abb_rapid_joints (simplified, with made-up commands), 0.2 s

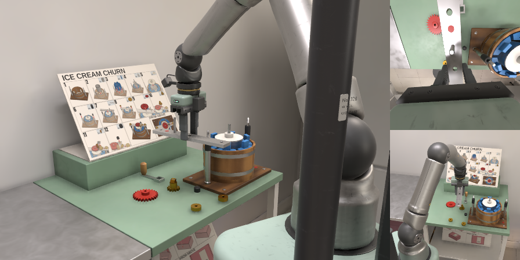R joints 10 29 18 102 -11 51 -14, 550 41 200, 0 0 -100, 46 -89 -1, 36. Torso joints 573. Base. Camera -409 505 512, 86 -43 -27, -45 -89 -1
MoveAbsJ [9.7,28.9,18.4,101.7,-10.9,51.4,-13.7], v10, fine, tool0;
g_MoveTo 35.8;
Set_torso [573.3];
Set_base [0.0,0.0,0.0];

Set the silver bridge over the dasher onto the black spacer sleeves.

MoveAbsJ [8.7,28.5,13.8,99.5,-8.3,52.7,-1.1], v150, fine, tool0;
g_MoveTo 22.1;
